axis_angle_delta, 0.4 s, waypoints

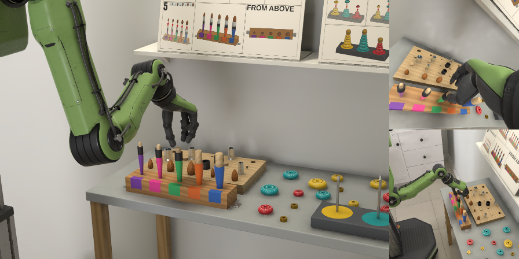R 442 -252 156, 0 0 -100, 94 -34 0, 29, tips 15 25 124, 24 69 126, 6 69 125, -10 41 63. Base. Camera -969 -985 707, 85 42 -31, 43 -90 -3

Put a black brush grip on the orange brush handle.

position: 7.4 -0.6 -1.3; rotation: -0.08 0.26 0.96 0.7; gripper: 3.1; thumb: 0.0 -0.1 0.0; index: 0.0 0.1 0.0; middle: 0.0 0.1 0.0; ring: 0.0 0.0 0.2
base: 0.0 0.0 0.0
